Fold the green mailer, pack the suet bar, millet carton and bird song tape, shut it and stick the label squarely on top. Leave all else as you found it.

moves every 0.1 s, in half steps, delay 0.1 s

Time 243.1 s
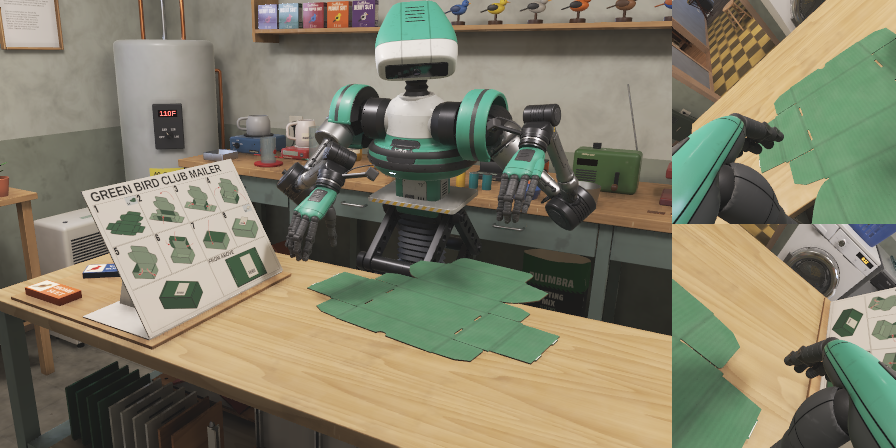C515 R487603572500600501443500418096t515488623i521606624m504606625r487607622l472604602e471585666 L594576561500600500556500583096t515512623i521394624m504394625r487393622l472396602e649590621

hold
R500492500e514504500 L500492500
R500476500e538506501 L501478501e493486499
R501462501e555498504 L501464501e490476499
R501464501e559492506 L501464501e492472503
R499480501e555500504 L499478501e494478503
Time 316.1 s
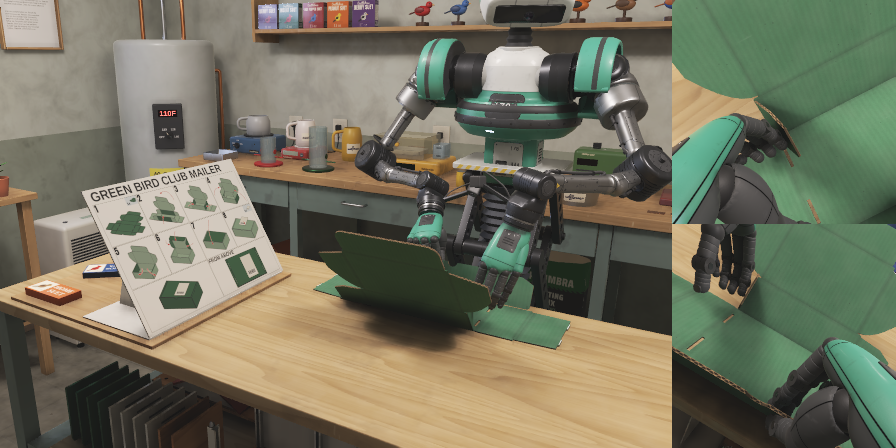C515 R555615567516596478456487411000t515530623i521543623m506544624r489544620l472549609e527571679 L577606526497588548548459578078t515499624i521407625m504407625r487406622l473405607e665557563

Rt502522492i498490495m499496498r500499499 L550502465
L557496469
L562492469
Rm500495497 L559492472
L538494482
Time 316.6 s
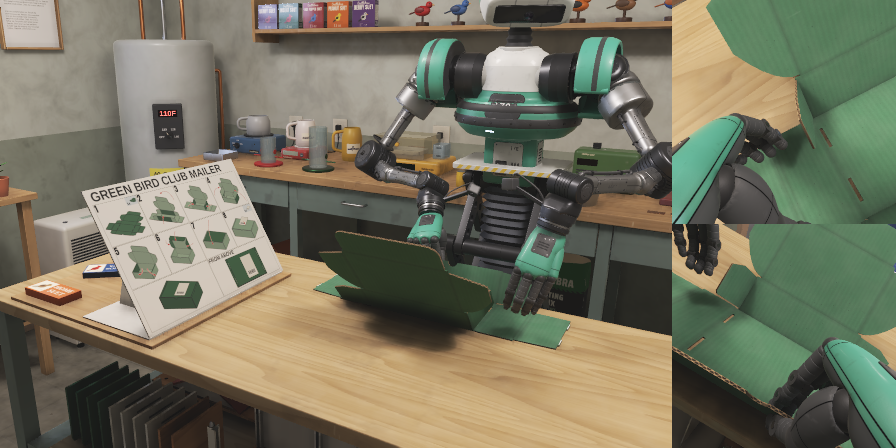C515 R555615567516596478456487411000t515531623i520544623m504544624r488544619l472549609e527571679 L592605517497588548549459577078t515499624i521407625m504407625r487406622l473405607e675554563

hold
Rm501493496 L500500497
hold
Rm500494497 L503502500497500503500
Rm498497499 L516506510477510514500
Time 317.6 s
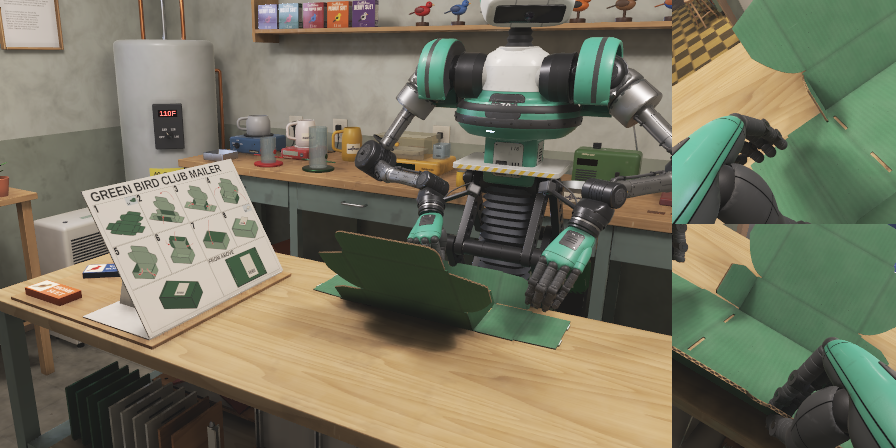C515 R555615567516596478456487411000t515531623i520544623m506544624r488544619l472549609e527571679 L602608520480597511568506573078t515499624i521407625m504407625r487406622l473405607e703552577

Ri499490495m498496498 L524514541446516540500
L517512545446512542500
L508510548449506540500
Rm499494497 L501510547455500537500
L489510545463496531500
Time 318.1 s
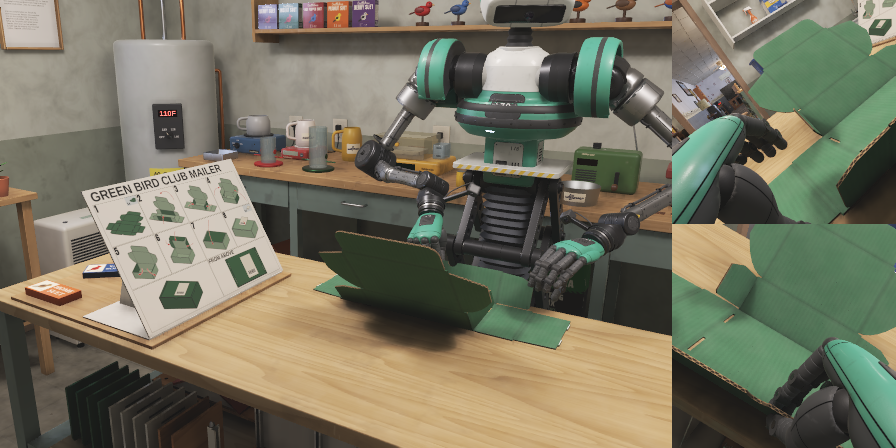C515 R555615567516596478456487411000t515531623i520544623m505545624r488544619l472549609e527571679 L605610530448581471564559549078t515499624i521407625m504407625r487406622l473405607e711562603

L476510541470496524500
Rt503521493m502492495 L463508531482498516500
L453504518492502508500
L452496497499508504500
Rm500494497 L455490477500514500500
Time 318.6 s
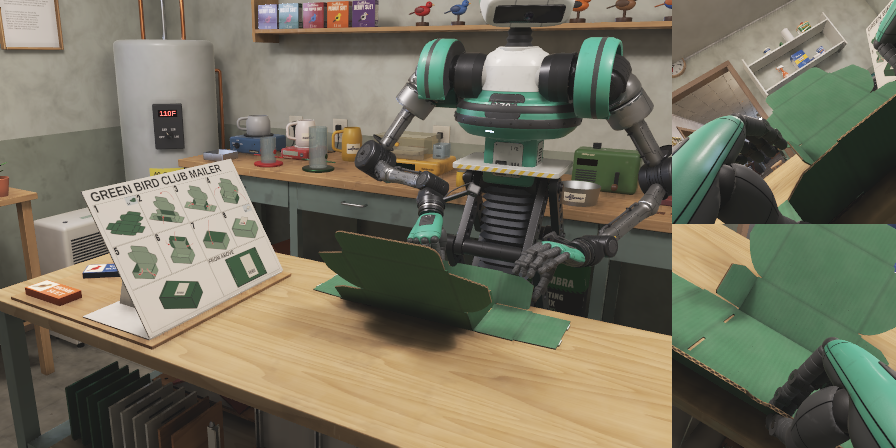C515 R555615567516596478456487411000t516531623i520544623m505544624r488544619l472549609e527571679 L596611538436564457553577536078t515499624i521407625m504407625r487406622l473405607e702571614

L455486469500522500500
L452484472500526500500
L448482482500528500500
L445486496500528500500
L446490508500528500500
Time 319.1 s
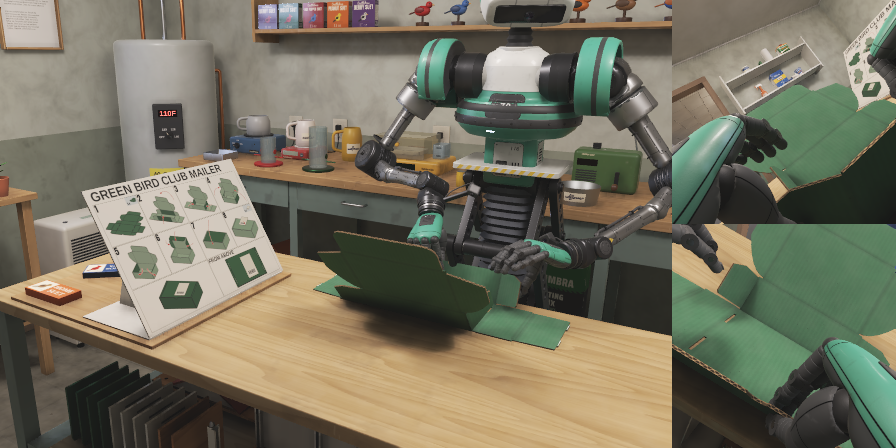C515 R555615567516596478456487411000t516531623i520544623m505545624r488544619l472549609e527571679 L584607533429564471559577524080t514501624i521407625m504407625r487406622l473405607e699565589

L448494518501528501500t501498500
L452498528501526501500
L458502537501524499500
L467506544501520499500t502498501
L476508541500516500500t502498501
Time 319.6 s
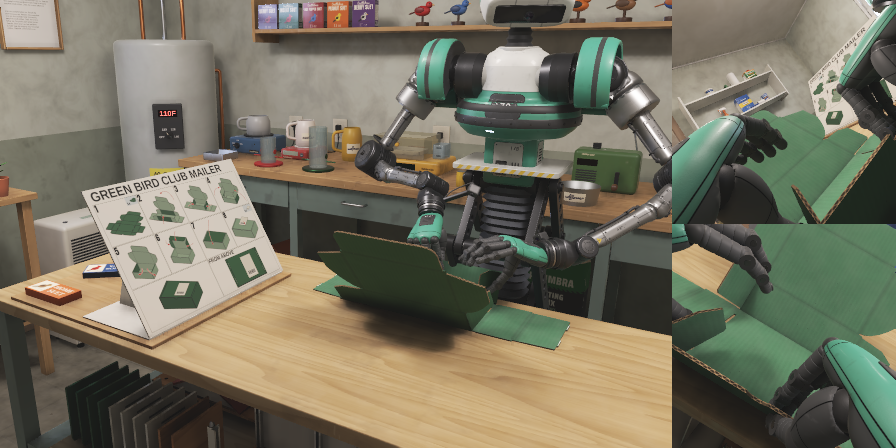C515 R555615567516596478456487411000t516531623i520544623m505545624r488544619l472549609e527571679 L571606540425564488564576510079t514500624i521407625m504407625r487406622l473405607e692562578

L487506527t502498501
L497502506
L509496480500494500500
L518494462500488500500
L528494458501482499500
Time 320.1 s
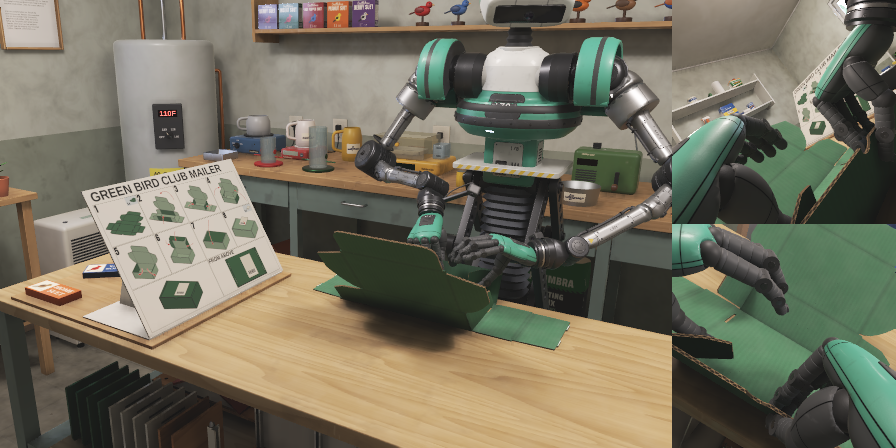C515 R555615567516596478456487411000t516531623i520544623m505545624r488544619l472549609e527571679 L570606542424564489564577508077t515498625i521407625m504407625r487406622l473405607e692562578

L534496460501478501500
L540498469500476500500t501501499
L545502475500478500500t500502499
L554502480500480500500
L561502487500484500500t499501500
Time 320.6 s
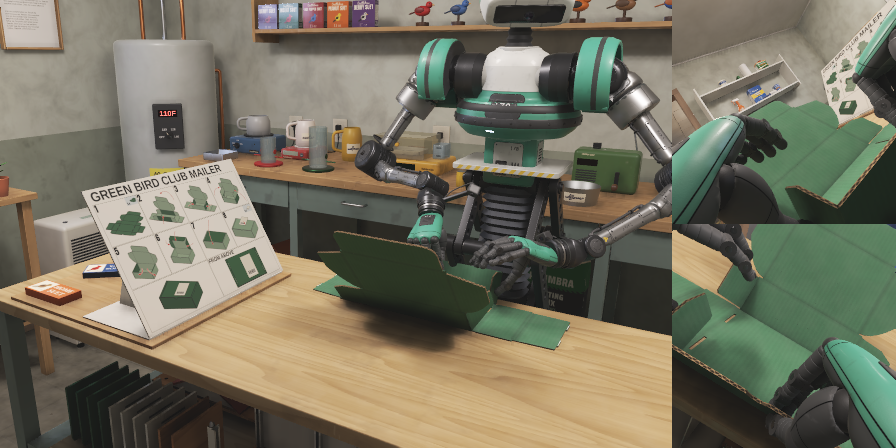C515 R555615567516596478456487411000t516531623i520544623m505545624r488544619l472549609e527571679 L581606533427564476561577520078t516499624i521407625m504407625r487406622l473405607e699564587

L565500492500490500500
L562500494500494500500
L540500497500496500500
hold
L500500497
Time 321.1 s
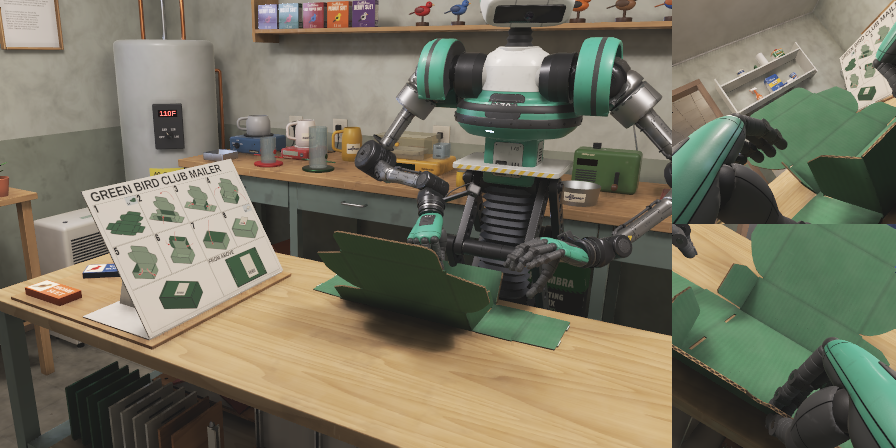C515 R555615567516596478456487411000t516531623i520544623m505545624r488544619l472549609e527571679 L594605532429564471559577525078t515500624i521407625m504407625r487406622l473405607e707561592

hold
hold
Rt501521493i499491496m501493496
R499506499504500499500 L521504499499494504500
R496496496510500496500 L562512500496482510500
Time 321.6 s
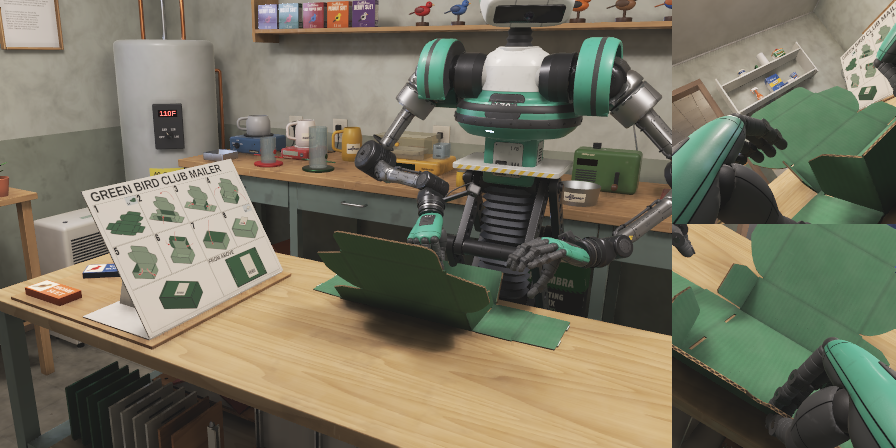C515 R555615567516596478456487411000t516531623i523544623m503544624r488543619l472549609e527571679 L595605532429564471559577525078t515500624i521407625m504407625r487406622l473405607e707561594

R496482493514500492500i496494497m502492495 L586520502493478513500
R496470490520500489500t500522492i495492496m502492494r500502502 L581522499491480514500
R493460484524500484500 L558522496493488513500
R489456480528500483500 L537522494494496511500
R489462483524498484500m500493496 L514516486496502507500
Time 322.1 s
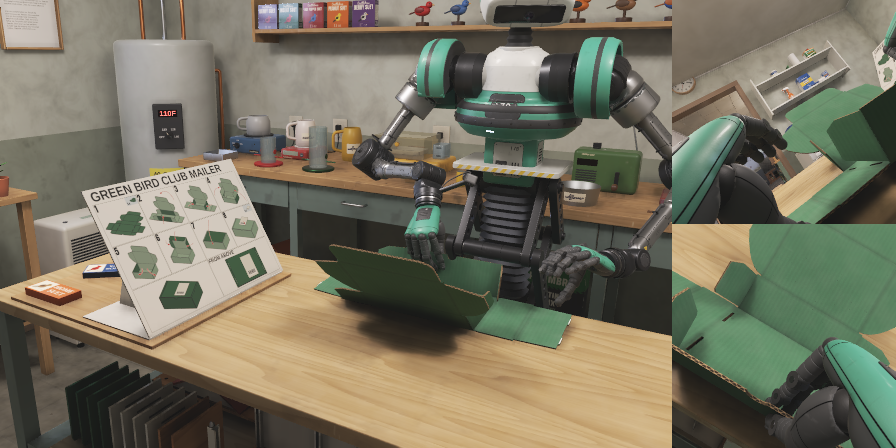C515 R554609565525597493455505411000t516530623i524543623m505544623r488545620l472549609e524568669 L612610531427554457546584527078t515500624i521407625m504407625r487406622l473405607e710563606

R496480490 L490508476
R499494499 L476502470500504500500
Rt501522492m499494497r500499500 L472500472500504500500
L473500470500504500500
L472500469
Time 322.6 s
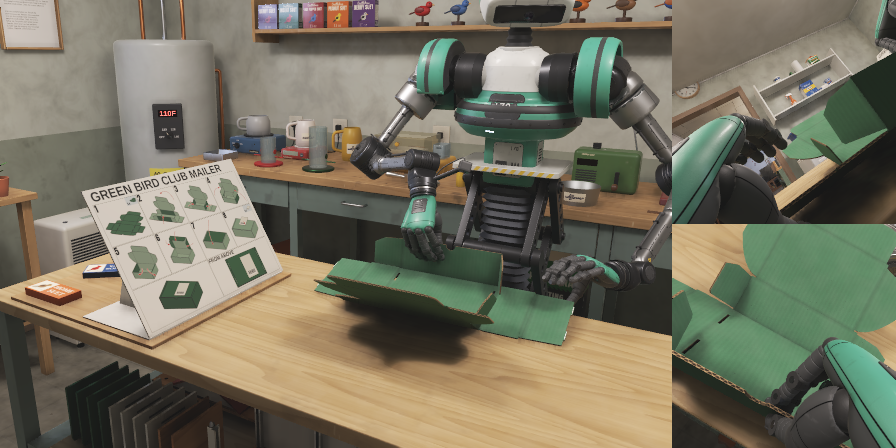C515 R553605563530595501456515411000t516530623i524543623m507544624r488545621l472549609e523566665 L609612525425551459545586525078t515500624i521407625m504407625r487406622l473405607e705565599

R503510503496500504500 L477492475500504500500
R507524510484500510500t501522492m498495497r500498499 L486482489501508499500
R508536517477500514500 L494472500501510496500
R510540518475500514500i495491495m499494496r500499499 L496470504501510496500
R511536517476500513500m501493495 L493468504500510497500
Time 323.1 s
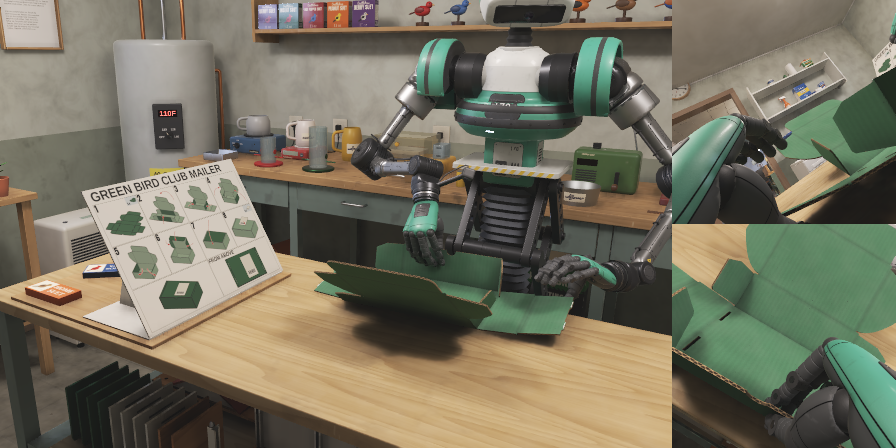C515 R554610565523597490456501410000t516530623i524543623m504544624r488544620l472549609e525569673 L605608521423553464548585523078t515500624i521407625m504407625r487406622l473405607e705563593

R507530513482500510500 L487464504501510496500
R504522507490500507500m502491494 L479458507503510494500
R503516503496500504500e501502507 L473452510503510494500
R500514503 L467448516503512494500
L459448518501512493500
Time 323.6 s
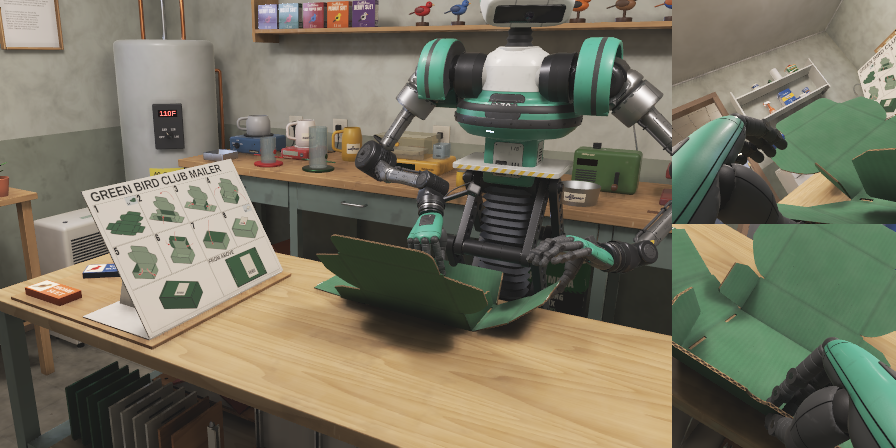C515 R555615567516596478457487411000t516531623i523544623m504544623r488543620l472549609e527571679 L600597523423557471553582520079t515501624i521407625m504407625r487406622l473405607e709556587

Ri497489494m501492495 L453454521503514492500t500498500
L449460523503514492500
L446466525503512492500
R499510501i499490496m500494497 L442472530501512493500t500497501
L441478531501514493500
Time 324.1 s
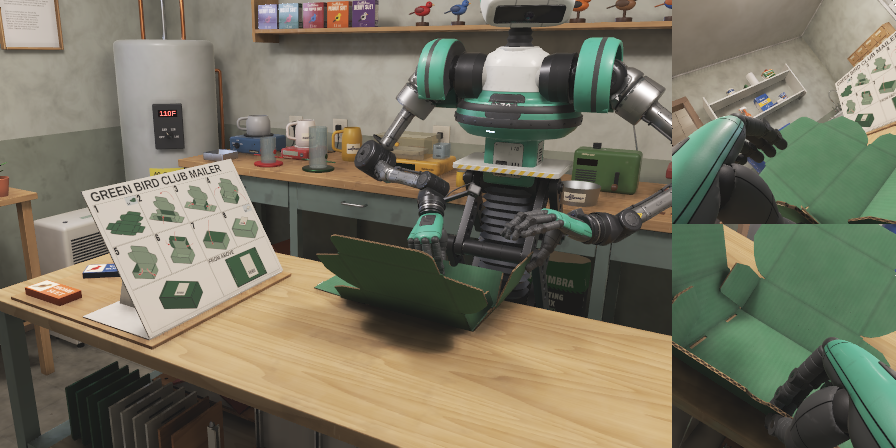C515 R555615567516596478457487411000t516531623i520544623m505544623r488543620l472549609e527571679 L587587530425563481561578515079t515501624i521407625m504407625r487406622l473405607e706551578

L441486531501514493500t501497501
Rm498495498 L443494528501512493500
L449500525501510493500
L456502521501508493500t501498500
Ri497489494m501492495r500499500 L459504521501508496500
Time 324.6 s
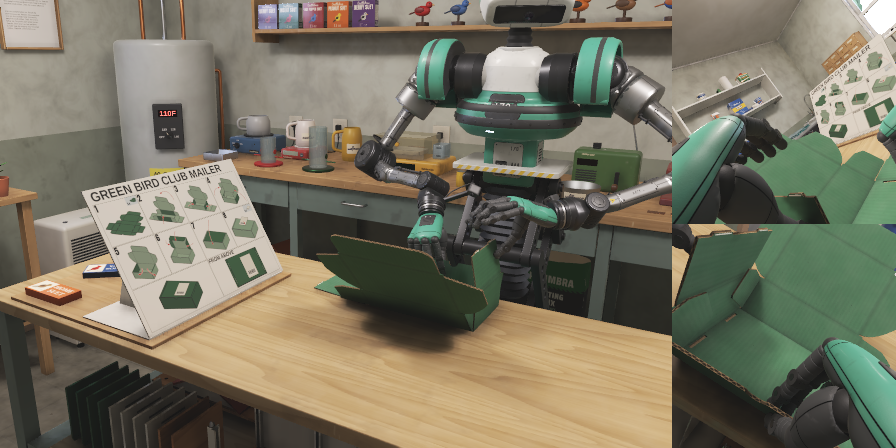C515 R555615567515596478456487411000t517531623i522544624m504544624r488544620l472549609e527571679 L573585537427568490567573509078t514500625i521407625m504407625r487406622l473405607e698549570

L469506517500506497500
hold
Rt500522492i499490495m502491494r501499499 Lt502497500
L497500500
Lt503497500
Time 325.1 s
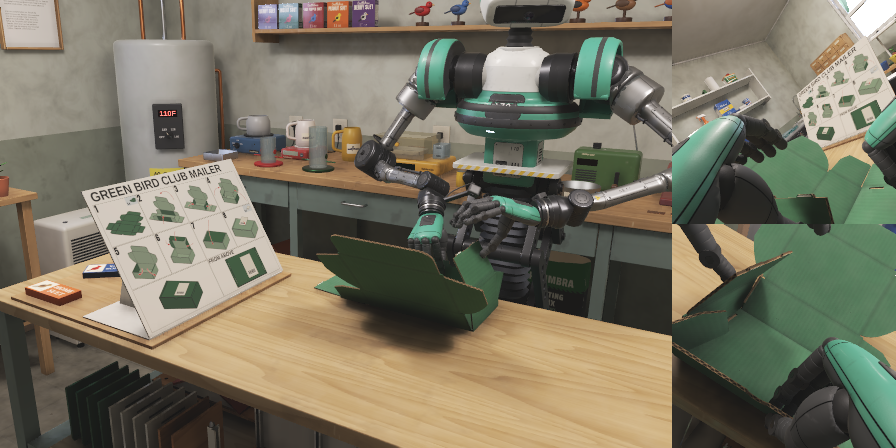C515 R556615567516596478457487411000t516531623i519544623m504544624r488543620l472549609e527571679 L568586540429570492569572507079t514500624i521407625m504407625r487406622l473405607e696549568

hold
Rt500521493i501491496m501492495
Lt503497501
hold
Rm500493496 L511498492501498501500t503497501
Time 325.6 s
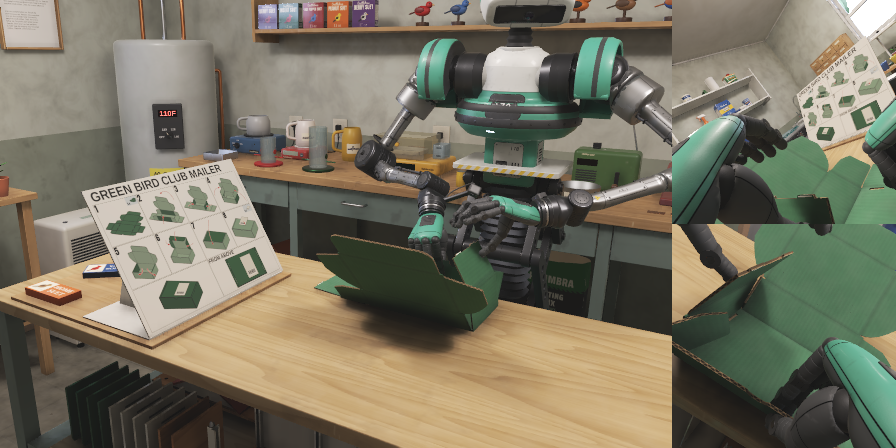C515 R556615567516596478457487411000t516531623i519544623m505544624r489543619l472549609e527571679 L568586540429570492569572507078t514500624i521407625m504407625r487406622l473405607e696549567

R497508500 L534496480501492504500
L551496472500490508500t503498500
R497506500 L557500469500488508500t502500500
L555504468499488507500
L555510468499488507500t501502500
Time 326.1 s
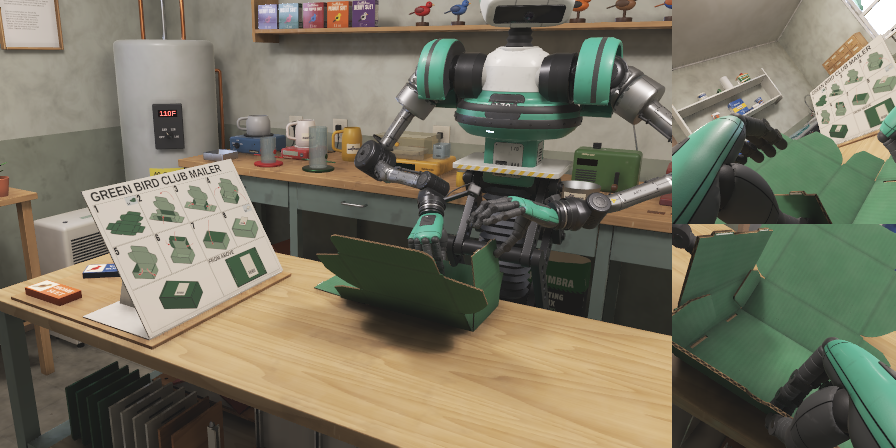C515 R556615567516596478457487411000t516531623i519544623m505545624r489543619l472549609e527571679 L579585534426566487565575512075t517497625i521407625m504407625r487406622l473405607e704549575

R497504500 L554516469499488507500t500502500
L551522472499488507500
L550526479499488507500t499502499
R497502500 L551528489499488504500
Rt499521492m500493496 L551528503499488501500t499501500
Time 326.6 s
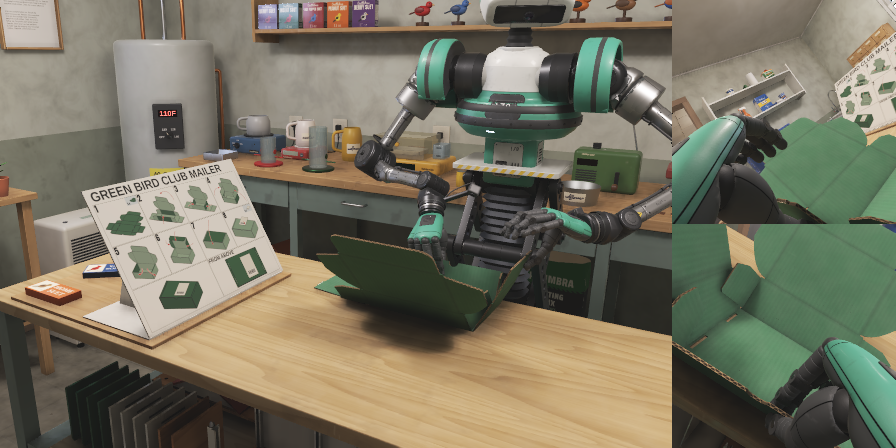C515 R556615567516596478457487411000t516531623i519545624m505545624r489543619l472549609e527571679 L593590528424561478559579517078t516499624i521407625m504407625r487406622l473405607e710552584

L549526518501488499500t499500500
L538520521501490499500
R497502500t499520493i500490495m502492495r500498499
R497502500 L503502503
Ri499491496m502491494
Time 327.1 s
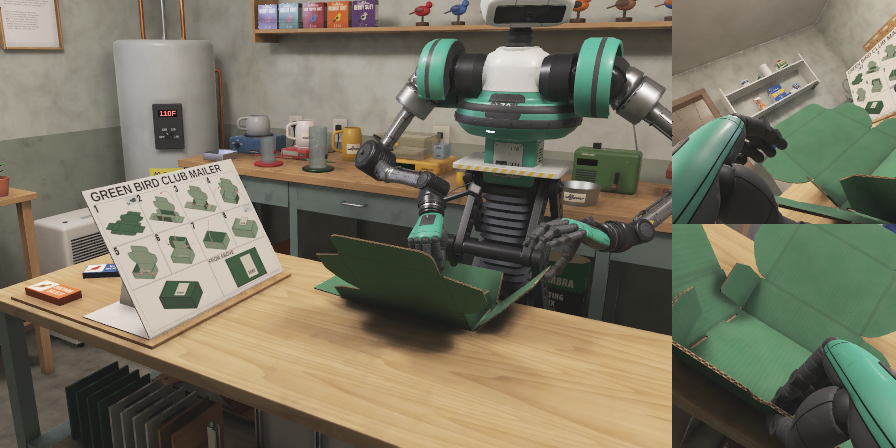C515 R555615567516596478457487411000t516531623i522544624m503544624r488543619l472549609e527571679 L602594531426561473557579521078t515500624i521407625m504407625r487406622l473405607e714552591

Rt498520494i496493497 Lt500498500i500502500m500501500r500501500l500499500
R500500503500500500500t499510497i498496498m501496498r500499500 L501492499503500494500t500493500i500508500m500507500r500506500l500504502
R499498504t500499500i501500500m499500500r500501500 L508482497506500486500t500488500i500513500m500512500r500512500l500510502
R499496504499500499500i502501500m499501500r500501500l500501500 L510474496507498482500t500487500i500513500m500512500r500512500l500511502
R499492504497500500500t500499500i501502501m499502500r500502500l500502500 L511474497507498479500t500488500i500506500m500511500r500512500l500511500
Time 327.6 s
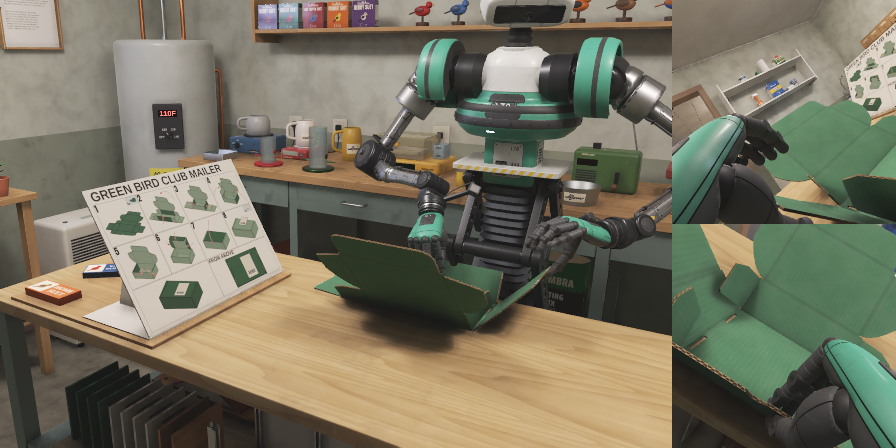C515 R555615567516596478456487411001t516529624i522544623m504544624r488543619l472549609e526570680 L603592530430566474562575524060t515491624i521417625m504416625r487415622l473413609e717547589

R500484506t500499499i502504501m499503500r500503500l500503500 L503474500510496479500t500497500i500505500m500505500r500505500l500505500
R501474507496500501500t500498499i502506501m499505500r500505500l500505500 L493474504514494477500t500498500i500504500m500504500r500504500l500504500
R501462510494500503500t499493500i502518500m499516501r499516501l500514500 L477474508518490476500t500501500i500501500m500500501r500502500
R499452513494500503500t499488501i501529500m499518502r498524503l500519500 L465478516523488475500t500492499i500503500m500502500l500502500
R490446513496502501500t500485501i499528499m500519501r499522502l500520500 L452484525525486477500t499498500i500501500m500501500
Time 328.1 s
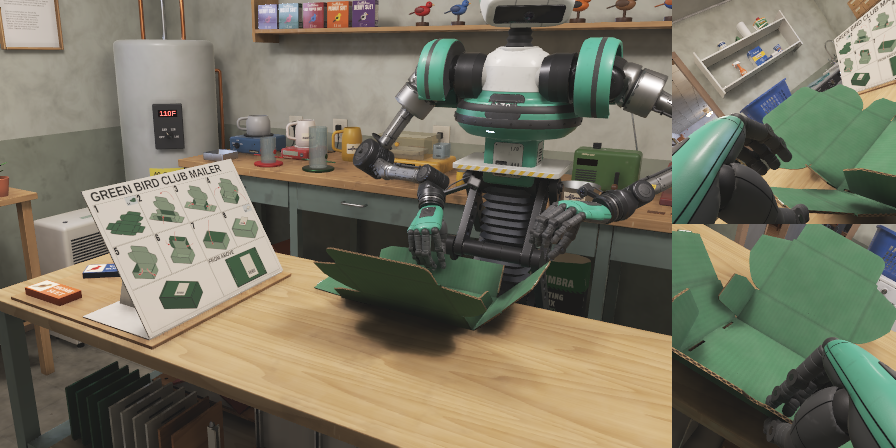C515 R555608569514596474457483412017t515523623i524554625m502556624r488555620l472560609e525569682 L601586531446582480574557536045t516484624i521424625m504423625r487424622l473422609e718536581

R476444513496502501500t500484500i499521500m501519500r501517501l500519500 L445490532525484480500t500494500i500504500m500503500
R455448511500504500500t500483500i497516501m502520500r501517500l500519500 L443496542525482483500t500502500i500499500m500501500
R438456508506504500500t500482500i498516501m502521500r501516501l500517498e459464507 L445500549524484487500i500499500
R419470507508506497500t500488500i498512500m501515500r500516500l501511497e456458507 L450506552520484494500m500499500
R404484506513508496500t500496500e458456508 L456510555517484497500
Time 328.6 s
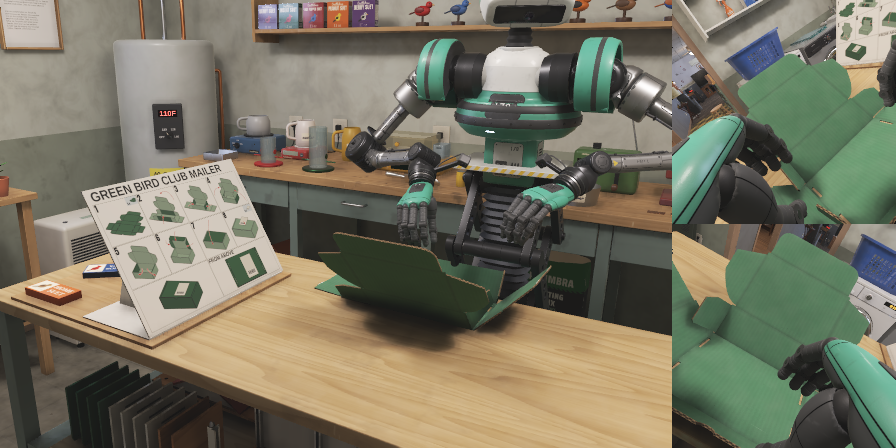C515 R545595572513596474454483413077t515496624i522590626m504588625r488586623l472591609e517562685 L588586542461592493573535558041t515481624i521425625m504426625r487424622l473422609e706551578

R393492506516508493500t500502500m500503500l500504499 L460514557516486499500
R390492503516508493500t500504500 L462516555514488500500
R391498498517506492500t500504500 L466518551513488501500
R395506491518506490500t500503500 L470520544510490501500
R398516483520506486500t500502500 L477526534508492500500
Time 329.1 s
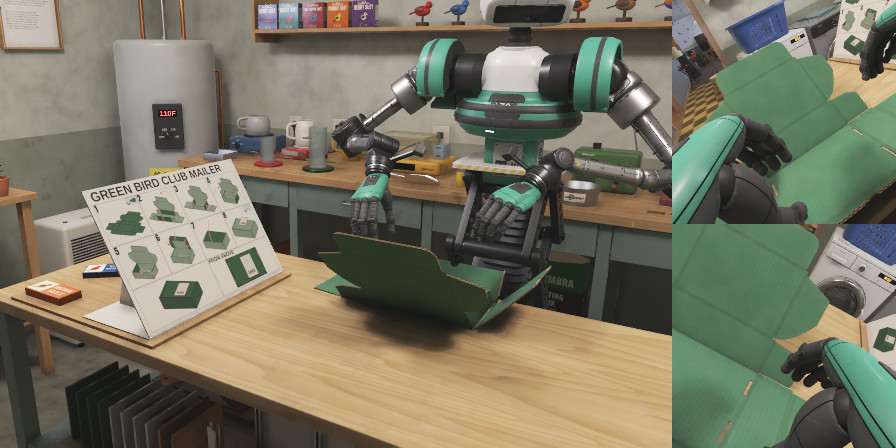C515 R517594573518597487448498415079t515499624i521593625m504593625r488593622l473595607e509553684 L578590556462592501565527571042t515482624i521425625m504425625r487424622l473422609e696565586

R400526476523504483500 L483530525506494500500
R404536469523502480500 L489534517503496500500
R408544462523502477500 L496538507
R432538469520502480500 L500530500
R467520484
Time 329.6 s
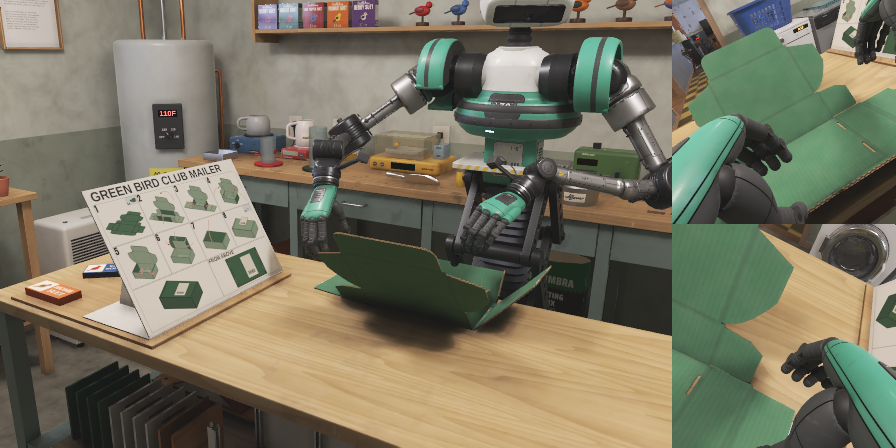C515 R493602566536593505447525419078t515500624i521593625m504593625r488594622l472595607e509551665 L575599561462592502563524574042t515482624i521425625m504425625r487424622l473422609e693570591

L501502501
R500500503
hold
hold
R503512492506500497500 L499524501503498500500t500498500i500502500m500503500r500503500l500502500
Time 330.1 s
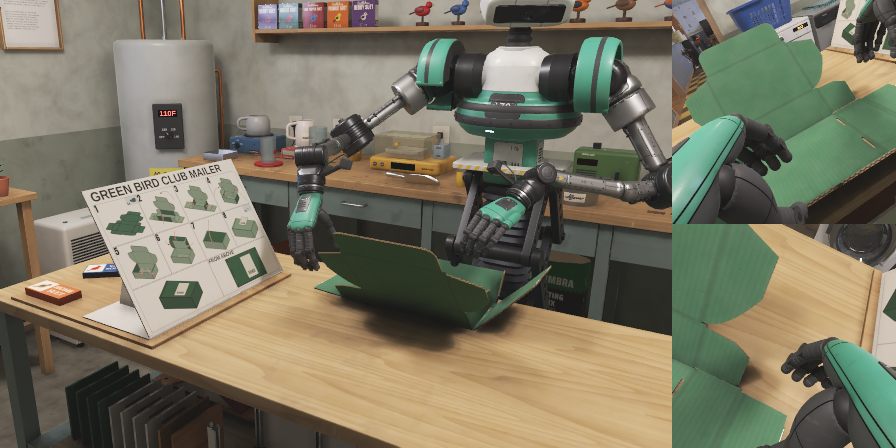C515 R491604566538592507448528419078t515500624i521593625m504593625r488594622l472595607e509551663 L575600561462592502563524574042t515482624i521425625m504425625r487424622l473422609e693570591

R506524486508500494500 L499546504504498499500t500496500i500504500m500505500r500505500l500505500
R509528483510498493500 L496556499506500494500i500504500r500505500
R507528484511498494500 L492550492508500492500t500496500i500503500e480504489
R506528483511500494500 L487546484511500492500t500495500i500502500m500501500
R506526486511500494500 L487542482511500492500t500500501
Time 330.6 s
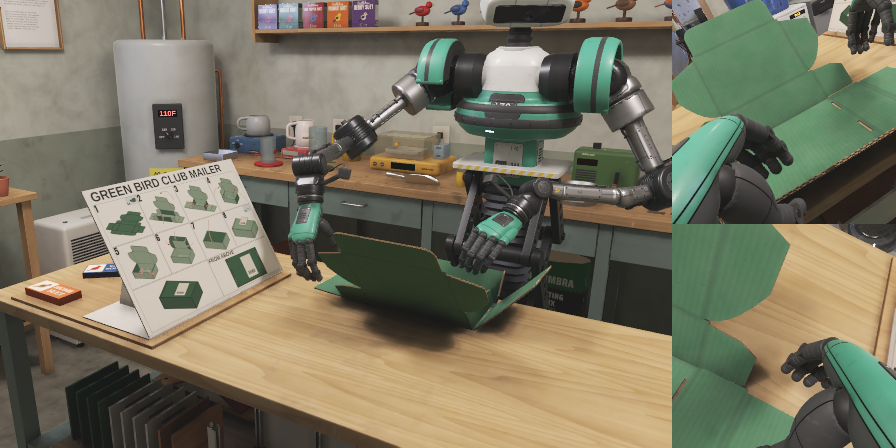C515 R492610563542589515450537422078t515500624i521593625m504593625r488594622l472595607e513550653 L574611561466594507563517576033t515477624i521430625m504430625r487430622l473427609e689571591

R504516490 L490528487t500497500i500502500m500501500
Lt500501500i499500500m500499500
R501500501 Lm500499500
Li500499500
hold
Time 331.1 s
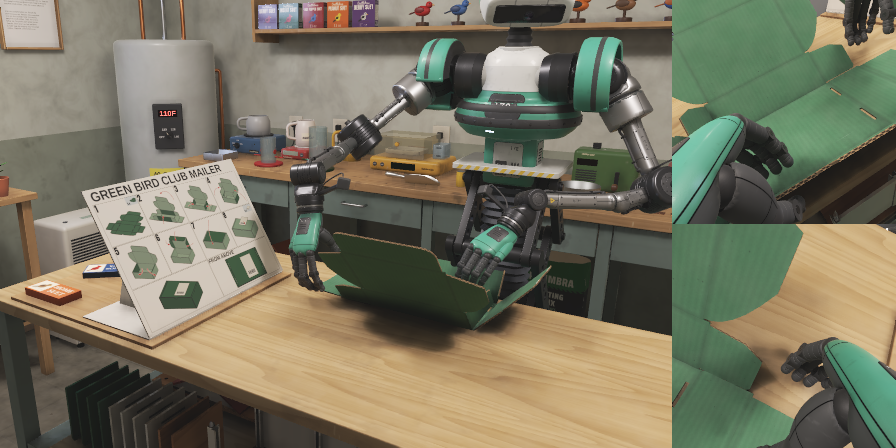C515 R493612561544588518451541423078t515500624i521593625m504593625r488594622l472595607e514550649 L572616559468594511563513576032t515476624i520430625m504430625r487430622l473427609e687572590

Lm500501500
Lt500495500i500504500m500505500r500505500l500505500
hold
Li500504500m500505500r500505500l500505500
Lt500496500i500504500m500505500r500505500l500505500
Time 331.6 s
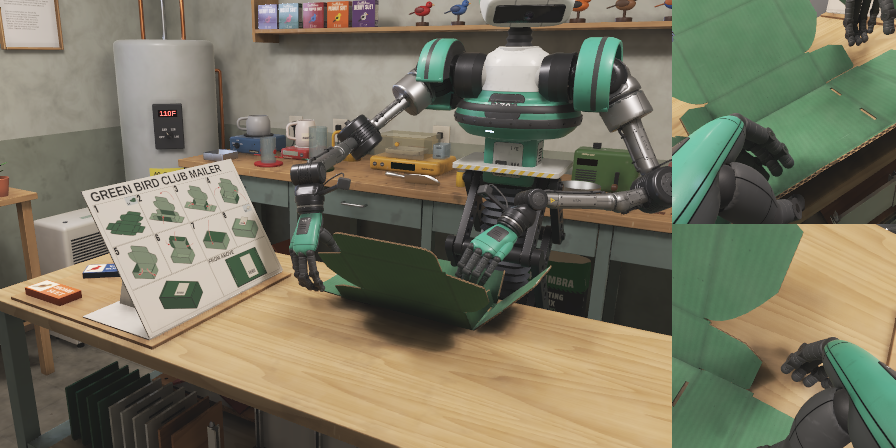C515 R493613561544588518451541423078t515500624i521593625m504593625r488594622l472595607e514550649 L572616559468594511563513576024t515473624i521434625m504434625r487434622l472432609e687572590

Li500504500m500505500r500505500l500505500
Lt500496500i500504500m500505500r500505500l500505500
Lt500496500i500504500m500505500r500505500l500505500
Lt500496500i500504500m500505500r500505500l500505500
Lt500496500i500505500m500505500r500505500l500505500
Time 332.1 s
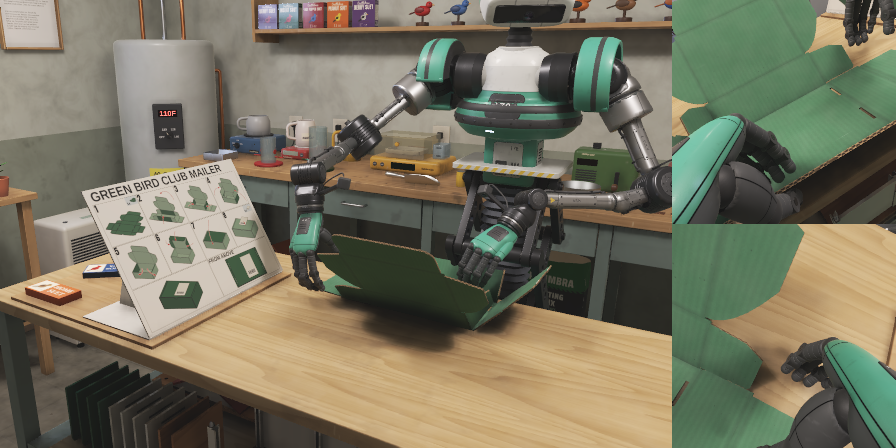C515 R493613561544588518451541423078t515500624i521593625m504593625r488594622l472595607e514550649 L572616559468594511563513576012t516468624i521440625m504442625r487442622l472439609e687572590

Lt499496500i500505500m500505500r500505500l500506500
Lt499496500i500505500m500505500r500505500l500505500
Lt500501500i500505500m500500499
L500500500501500499500t500499500i500503500m500502499r500503500l501503500
Lt501488496i500504498m500504498r501502499l501503500
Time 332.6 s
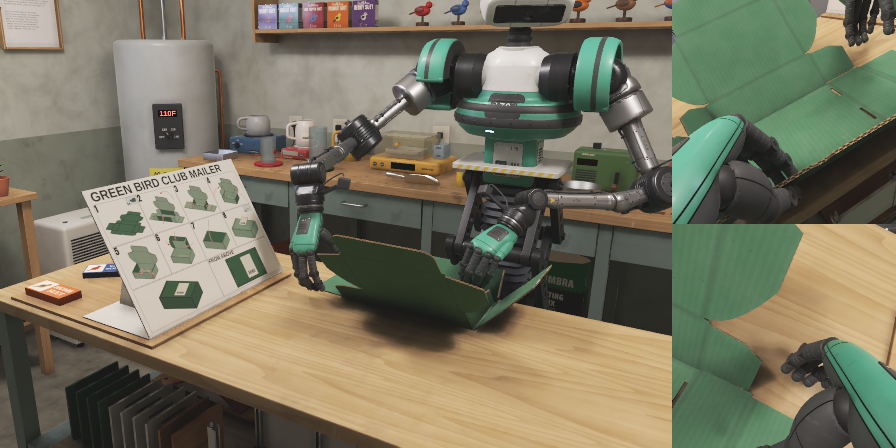C515 R493613561544588518451541423078t515500624i521593625m504593625r488594622l472595607e514550649 L572616559468594511563513576005t515465625i521446626m504446625r487448622l472447609e687572590

Lt502477491i499509495m501507497r501503498
Lt503472487i499513493m501508496r501505498
Lt503475489i499513494m501508496r500504498
hold
hold
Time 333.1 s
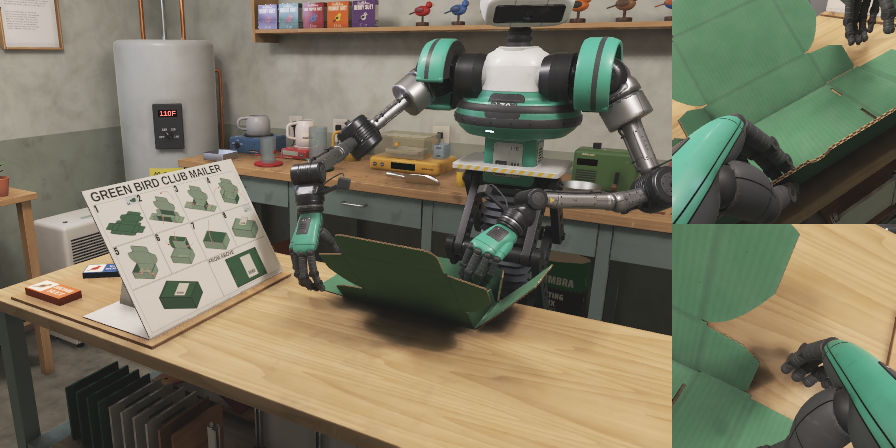C515 R493613561544588518451541423078t515500624i521593625m504593625r488594622l472595607e514550649 L572616559469594511563512576000t516461623i521447625m505448625r487449621l473449609e687572590

hold
L500504500
L500508500
L501508501
hold
